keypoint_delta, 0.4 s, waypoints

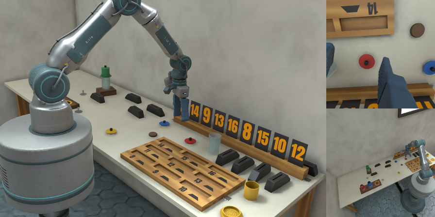R 87 596 1423, 0 100 1, -38 -1 93, 74. Base. Camera 740, 1 37 93, 100 -3 0

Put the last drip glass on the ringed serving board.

R649524430520499507485501488 B500500500
